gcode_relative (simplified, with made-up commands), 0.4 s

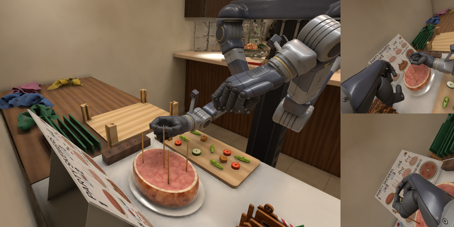R 649 -39 202, 75 63 17, 64 -77 0, 0, tips 18 38 106, 19 52 108, 6 45 63, -10 42 56, -22 42 51. L 559 109 283, 4 -24 -97, -81 56 -18, 14, tips 17 -27 106, 17 -68 108, 6 -44 75, -10 -40 66, -21 -39 60. Base. Camera 965 328 489, -62 -66 -43, -73 68 1

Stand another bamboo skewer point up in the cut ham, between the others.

T1 G91 G1 X0.1 Y-0.1 Z-9.0
T2 G91 G1 X0.0 Y0.0 Z0.0 A0.0 B0.0 C0.0 S14.0
